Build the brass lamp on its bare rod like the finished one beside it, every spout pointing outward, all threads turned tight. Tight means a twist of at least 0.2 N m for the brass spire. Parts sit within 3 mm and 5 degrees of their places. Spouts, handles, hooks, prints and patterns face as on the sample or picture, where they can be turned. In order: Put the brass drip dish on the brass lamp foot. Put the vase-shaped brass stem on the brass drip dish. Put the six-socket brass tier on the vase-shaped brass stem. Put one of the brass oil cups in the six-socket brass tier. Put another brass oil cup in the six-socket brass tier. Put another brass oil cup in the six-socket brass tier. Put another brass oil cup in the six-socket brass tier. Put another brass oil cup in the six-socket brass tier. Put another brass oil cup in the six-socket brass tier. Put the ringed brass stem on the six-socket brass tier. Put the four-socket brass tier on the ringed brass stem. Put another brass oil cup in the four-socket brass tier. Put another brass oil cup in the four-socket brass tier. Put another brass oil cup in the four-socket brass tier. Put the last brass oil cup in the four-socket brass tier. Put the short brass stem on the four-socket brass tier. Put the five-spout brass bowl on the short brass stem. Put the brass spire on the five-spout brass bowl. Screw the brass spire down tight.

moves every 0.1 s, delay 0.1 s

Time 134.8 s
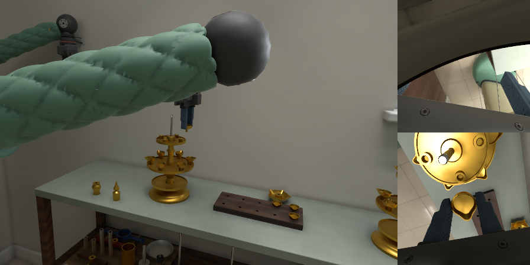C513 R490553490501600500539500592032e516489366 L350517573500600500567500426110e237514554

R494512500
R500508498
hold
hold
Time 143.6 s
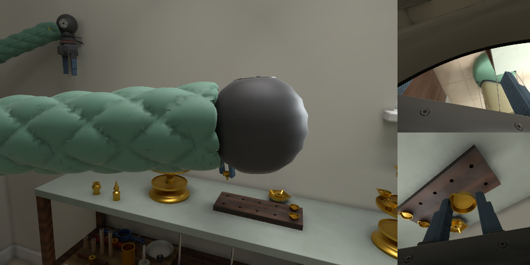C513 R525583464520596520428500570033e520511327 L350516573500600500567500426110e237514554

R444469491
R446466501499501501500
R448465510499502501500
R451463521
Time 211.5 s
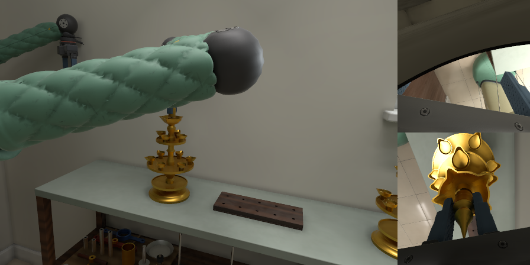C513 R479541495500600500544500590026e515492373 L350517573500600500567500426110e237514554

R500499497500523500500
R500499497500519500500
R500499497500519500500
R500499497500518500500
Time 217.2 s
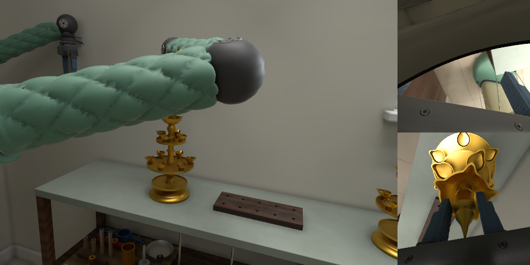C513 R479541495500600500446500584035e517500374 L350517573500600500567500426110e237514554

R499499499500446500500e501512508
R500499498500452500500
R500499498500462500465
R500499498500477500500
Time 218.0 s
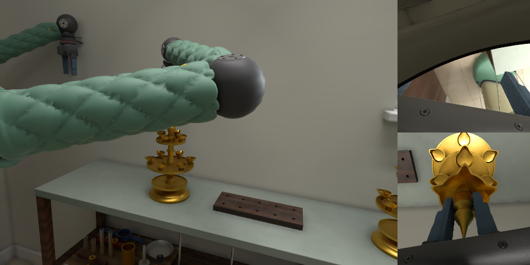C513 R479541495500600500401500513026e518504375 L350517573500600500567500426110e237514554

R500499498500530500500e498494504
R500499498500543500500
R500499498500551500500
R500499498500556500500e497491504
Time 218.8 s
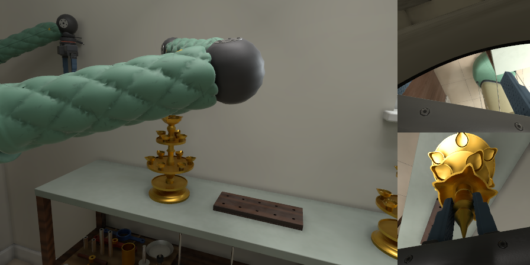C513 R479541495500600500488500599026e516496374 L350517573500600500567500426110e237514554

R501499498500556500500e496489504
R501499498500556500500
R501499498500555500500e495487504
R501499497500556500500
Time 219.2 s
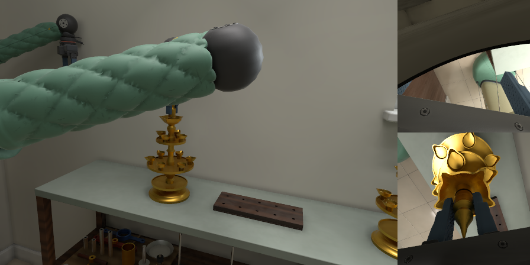C513 R479541495500600500564500577026e515490373 L350517573500600500567500426110e237514554

R500499497500558500500
R500499497500556500500e494486505
R500499497500555500500
R500499497499557500500
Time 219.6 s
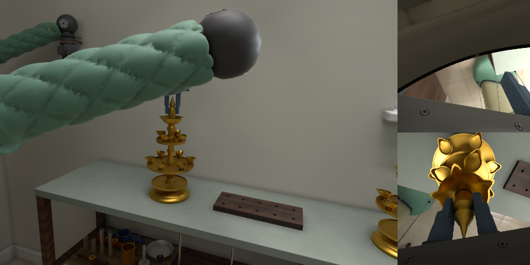C513 R479541495500600501600500504026e513484372 L350517573500600500567500426110e237514554

R500499497499557500500e493486506
R500499497500556500500
R500499497500556500500
R500499497500557500500e491483506
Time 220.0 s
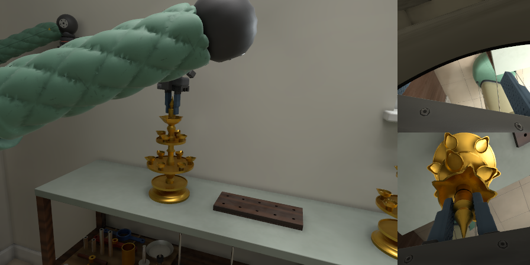C513 R479541495500600500570500429026e510477371 L350517573500600500567500426110e237514554

R500499497500557500500
R499499497500556500500
R499499498499555500500e489482508
R499499498499556500500
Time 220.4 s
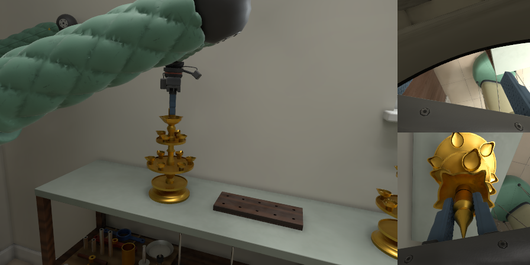C513 R479541495500600501494501400026e506468371 L350517573500600500567500426110e237514554

R499499498500554500500
R499499498500548500500
R500498498500539500500
R500498498500523500500
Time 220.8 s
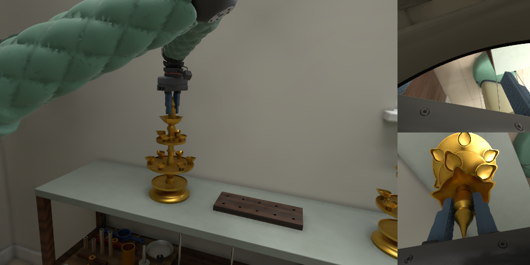C513 R479542495500600500428500430026e502461372 L350517573500600500567500426110e237514554

hold
hold
hold
R500498498500500500510
R499498498500500500509
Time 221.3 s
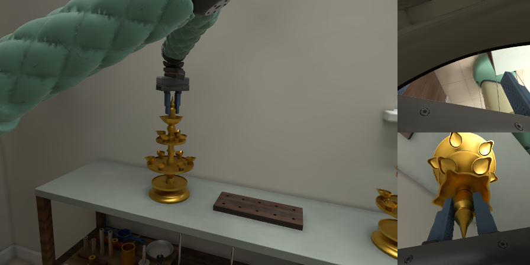C513 R479542495500600500420500441026e501460372 L350517573500600500567500426110e237514554

Re498500509
hold
R500499499500492500500
R501500498500478500500
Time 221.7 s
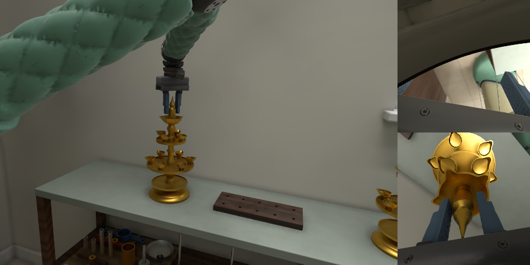C513 R479541495500600500420500439035e501460372 L350516573500600500567500426110e237514554

R501499498500463500500
R500499498500452500500
R499499498500446500500e511522508
R500499498500444500500
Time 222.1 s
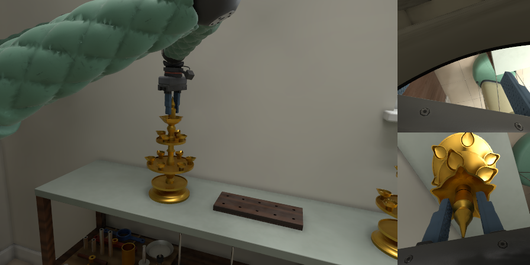C513 R479541495500600500468500405035e506468371 L350517573500600500567500426110e237514554

R500498499500445500500
R500499499500444500500e509522508
R500499499500445500500
R500499498500443500500
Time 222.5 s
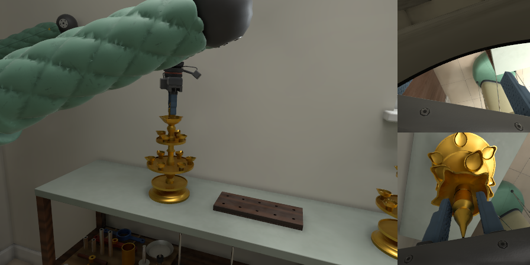C513 R479541495500600500548500412035e510476372 L350517573500600500567500426110e237514554

R499499498500444500500e507519507
R500499498500444500500
R500499498500445500500
R500499498500445500500e505518507
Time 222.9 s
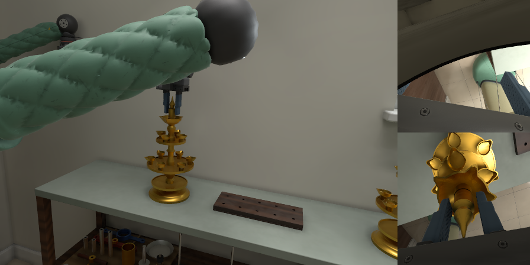C513 R479541495500600500597500475035e513484372 L350516573500600500567500426110e237514554

R500499498500443500500
R500498499500444501500
R500499499500444501500e504517508
R500499498501444500500
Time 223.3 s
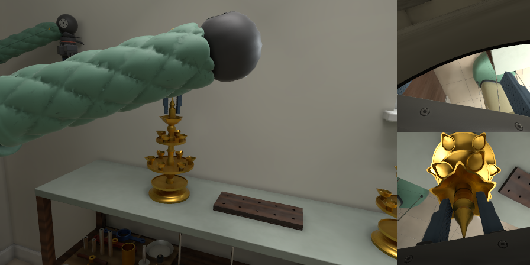C513 R479541495500600500584500555035e515490373 L350517573500600500567500426110e237514554

R499498498501443500500
R499498498500444500500e503515508
R500499499500443500500
R500499499500443500500e502513509
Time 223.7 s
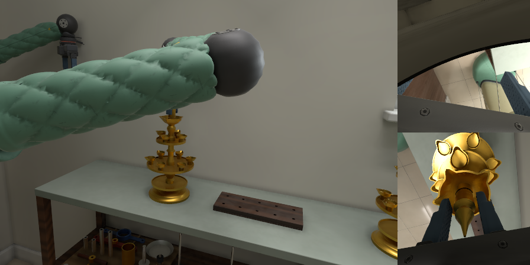C513 R479541495500600500515500599035e516496374 L350516573500600500567500426110e237514554

R500500498500445500500
R500498498500444500500
R500499498500444500500e501514509
R500499499500443500500
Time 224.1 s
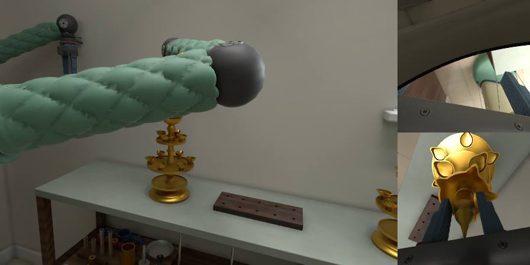C513 R479541495500600500438500578035e518501375 L350517573500600500567500426110e237514554

R499499499500448500500
R499499498500456500500e501509506
R500498498501470500465
R500498498500486500500
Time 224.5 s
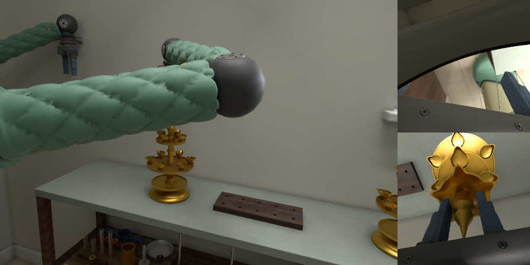C513 R479541495500600500402500519035e518504375 L350516573500600500567500426110e237514554

R500499498500497500500
hold
R500499498500508500500
R500499498500523500500
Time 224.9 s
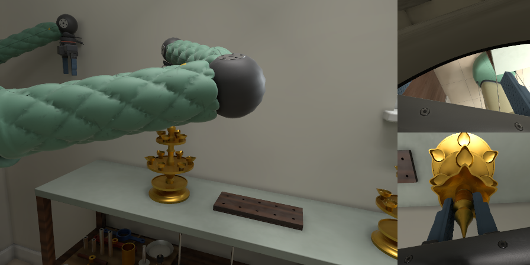C513 R479541495500600500401500513026e518504375 L350517573500600500567500426110e237514554

R500499498500537500500
R500499498500548500500e497492504
R500499498500554500500
R500499498500556500500
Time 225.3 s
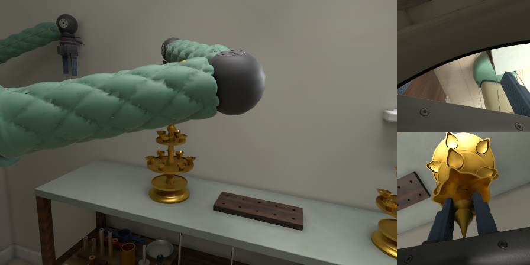C513 R479541495500600500425500566026e518501374 L350517573500600500567500426110e237514554

R501499498500548500500e497491504
R501499498500534500500
R501499498500523500500
R501499498500519500500
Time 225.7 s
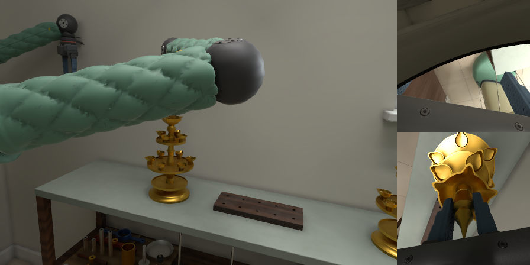C513 R479541495500600500477500597026e517497374 L350517573500600500567500426110e237514554

R501499498500519500500
R501499498500518500500
R501499498500526500500e497494505
R501499498500541500500
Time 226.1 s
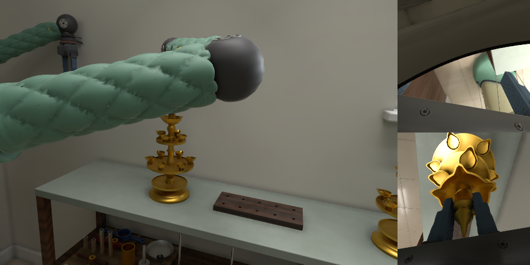C513 R479541495500600500505500600026e516495373 L350517573500600500567500426110e237514554

R501499498499552500500
R501499498499557500500e496489505
R501499497500557500500
R500499497500557500500e495487504
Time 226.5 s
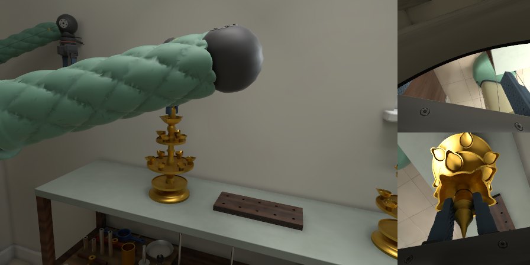C513 R479541495500600500572500569026e515490373 L350516573500600500567500426110e237513554

R500499497499556500500
R500499497499556500500e494486506
R500499497500556500500
R500499497500557500500e493485505
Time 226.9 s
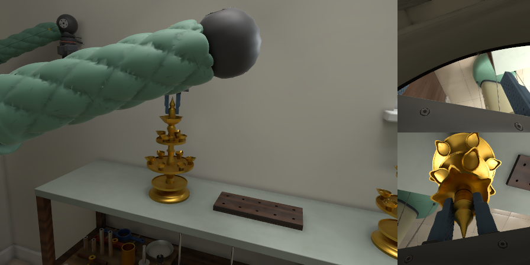C513 R479542495500600500600500493026e513484372 L350516573500600500567500426110e237513554

R500499497500556500500
R500499497499556500500
R500499497499547500500e493488507
R500499497500532500500
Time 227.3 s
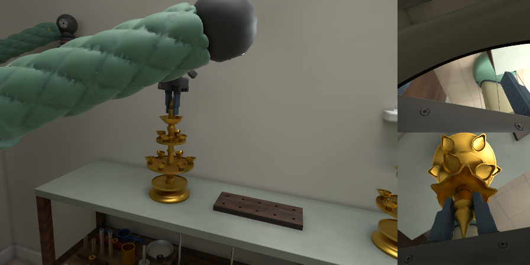C513 R479542495500600500563500423026e510477372 L350517573500600500567500426110e237514554

R500499497500523500500
R500499497500519500500
R499499497500519500500
R499499498500518500500
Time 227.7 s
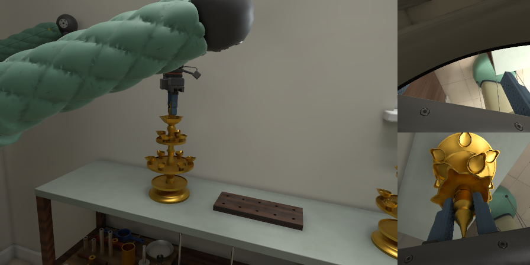C513 R479542495500600500533500406026e509474371 L350517573500600500567500426110e237514554

R499499498500526500500e494491508
R499499498500541500500
R499499498500552500500
R499499498500555500500e489483508
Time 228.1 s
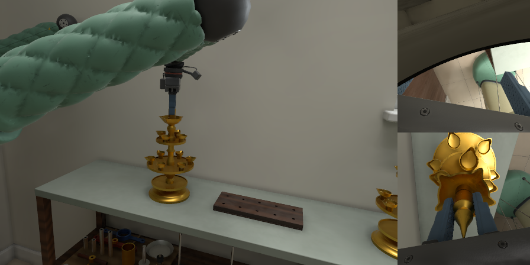C513 R479542495500600500485500401026e506468371 L350516573500600500567500426110e237514554

R500499498500552500500
R500499498499545500500
R500499498499530500500
R500499498500515500500
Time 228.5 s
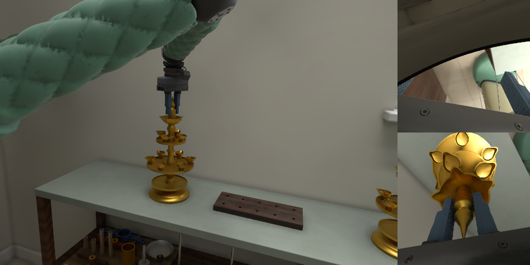C513 R479542495500600500424500435026e502462372 L350516573500600500567500426110e237514554

hold
hold
R500499498500499500510
R499499498500499500509
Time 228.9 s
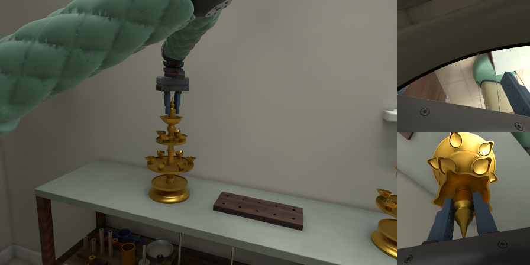C513 R479542495500600500420500440026e502461372 L350517573500600500567500426110e237514554

hold
hold
R500498499500498500500
R500498499500486500500
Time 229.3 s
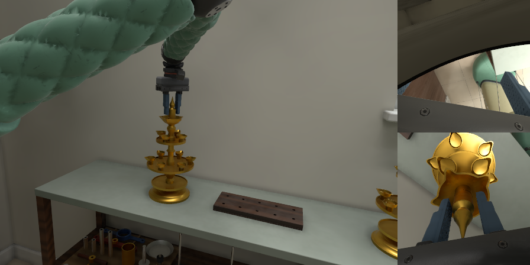C513 R479542495500600500420500440035e502461372 L350517573500600500567500426110e237514554

R500499498500471500500e507513506
R501499498500456500500
R500499498500448501500
R500499498500445500500e511523507
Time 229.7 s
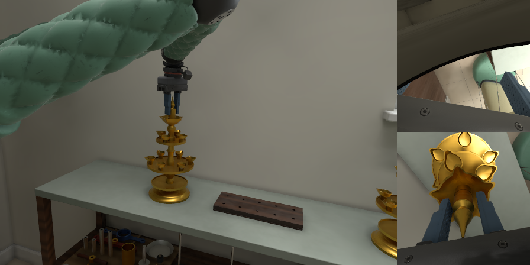C513 R479542495500600500458500409035e506468372 L350516573500600500567500426110e237514554

R500499499501444500500
R499499499500444500500e509521507
R499499498500444500500
R500499498500443500500
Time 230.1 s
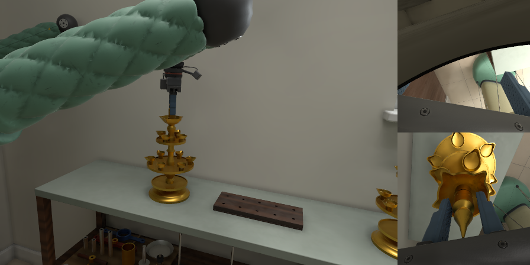C513 R479542495500600500538500407035e510476372 L350517573500600500567500426110e237514554

R500499498500443500500e507520507
R500499498500444500500
R500499498500443500500e505517508
R500499499500444500500
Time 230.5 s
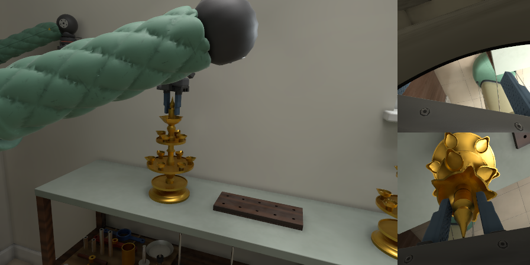C513 R479542495500600500594500466035e512483372 L350517573500600500567500426110e237514554

R500498499501444500500
R500499498500445501500e505518507
R500499498500443500500
R500498499500443500500
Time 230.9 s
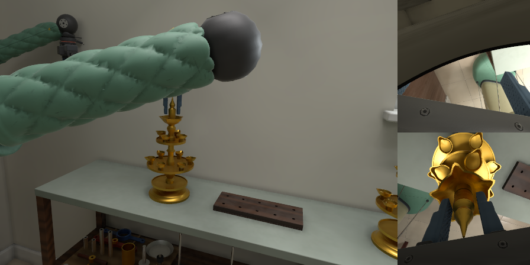C513 R479542495500600500589500546035e515490373 L350516573500600500567500426110e237514554

R500499498500443500500e503516508
R500499498500444500500
R499499498500444500500
R499499499500444500500e502513509
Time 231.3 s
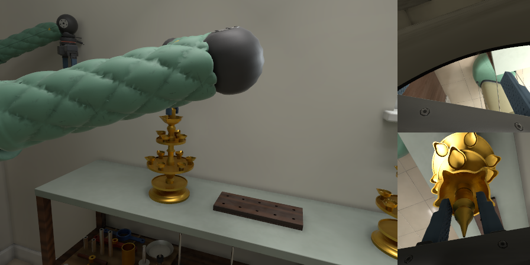C513 R479542495500600500526500597035e516496374 L350517573500600500567500426110e237514554

R500499499500444500500
R500498498500445500500
R500499498500444500500e502515508
R500499498500444500500
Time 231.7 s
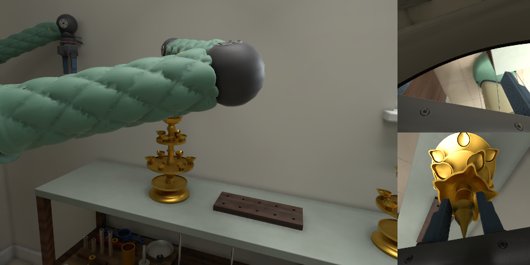C513 R479542495500600500446500584035e518501375 L350517573500600500567500426110e237514554

R500498499500445500500e501512508
R500499498500452500500
R500498498500462500465
R500499498500479500500
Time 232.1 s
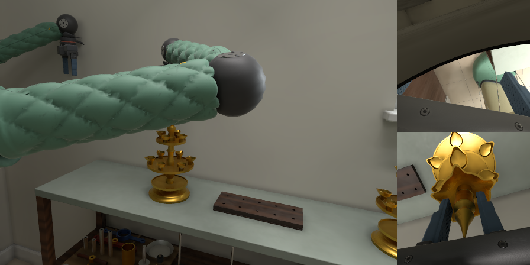C513 R479542495500600500403500525035e518505375 L350517573500600500567500426110e237514554

R499499499500492500500
hold
R500499499500503500500
R500499499500515500500e498497505
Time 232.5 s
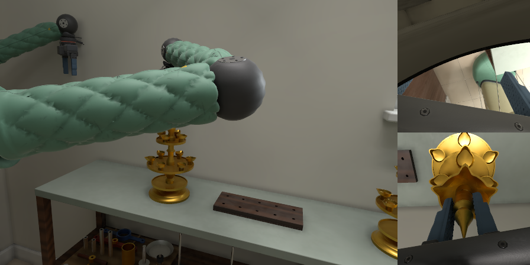C513 R479542495500600500401500512026e518505376 L350516573500600500567500426110e237514554

R500499499500530500500
R500499499500544500500
R500499498500551500500e498492502
R500499498500556500500
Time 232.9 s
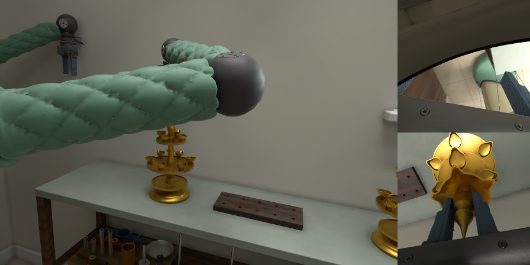C513 R479542495500600500418500557026e518502375 L350516573500600500567500426110e237514554

R501499498500557500500
R501499498500557500500e497490503
R501499498500555500500
R501499498500556500500e496489504
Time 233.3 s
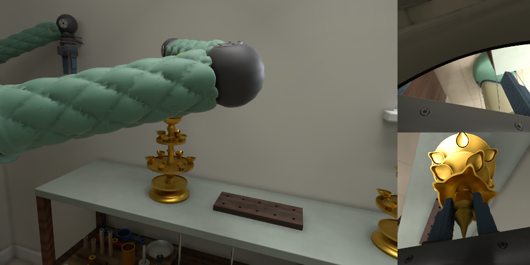C513 R479542495500600500488500599026e517497374 L350516573500600500567500426110e237513554

R501499498500556500500
R501499498500556500500e495487504
R501499497500555500500
R501499497499557500500
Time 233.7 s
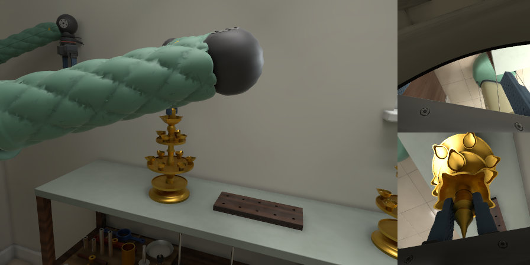C513 R479542495499600501565500576026e515491373 L350517573500600500567500426110e237514554

R501499497499556500500
R500499497499557500500e494486505
R500499497499556500500
R500499497500557500500
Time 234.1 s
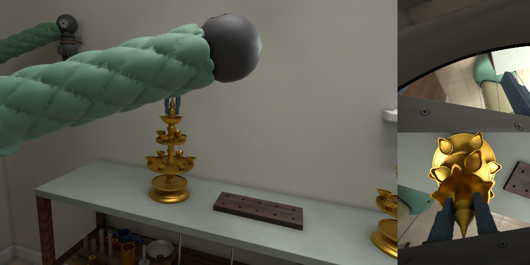C513 R479542495500600500600500505026e513485372 L350517573500600500567500426110e237514554

R500499497500557500500e494486504
R500499497499555500500
R500499497499556500500
R500499497500556500500e492484506
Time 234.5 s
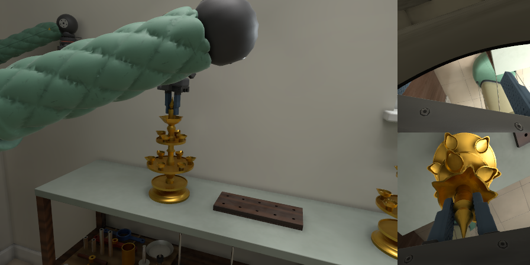C513 R479542495500600500570500429026e511479372 L350516573500600500567500426110e237514554

R499499497500556500500
R499499497499555500500
R499499497499557500500e489482508
R499499498499556500500
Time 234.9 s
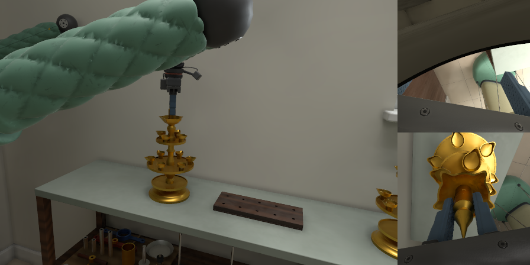C513 R479542495500600500495500400026e507470371 L350517573500600500567500426110e237514554

R499499498499555500500
R499499498500547500500
R499499498500538500500e490487508
R499499498500522500500
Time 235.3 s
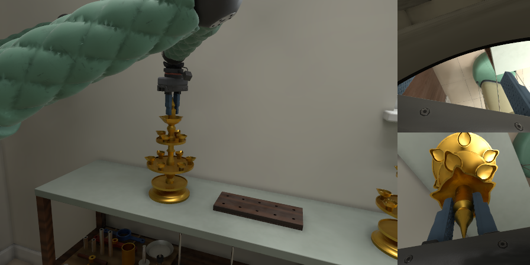C513 R479542495500600500429500430026e503463371 L350517573500600500567500426110e237514554

hold
hold
hold
R500499498
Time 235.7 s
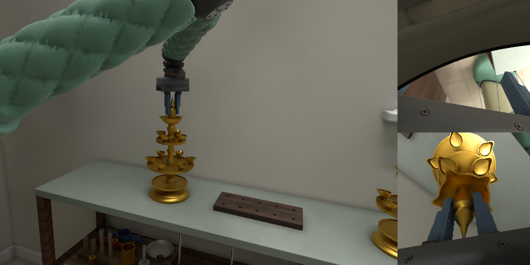C513 R479542495500600500420500440026e502462372 L350517573500600500567500426110e237514554

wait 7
R500499498500500500510
R500499498500500500509
hold
hold
hold
hold
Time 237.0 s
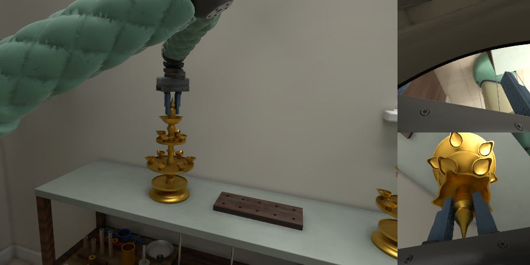C513 R479542495500600500420500440033e502462371 L350517573500600500567500426110e237514554

hold
hold
R500498499500497500500
R500498499500484500500
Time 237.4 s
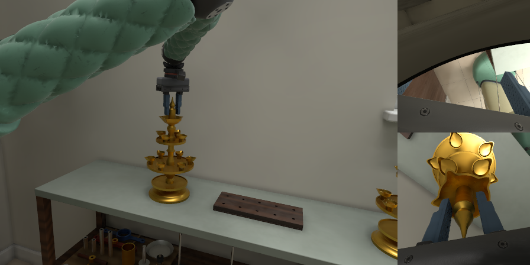C513 R479542495500600500421500438035e502462372 L350516573500600500567500426110e237514554

R500499498500469500500
R500499498500456500500
R500499498500448500500e510522508
R499499498500445500500
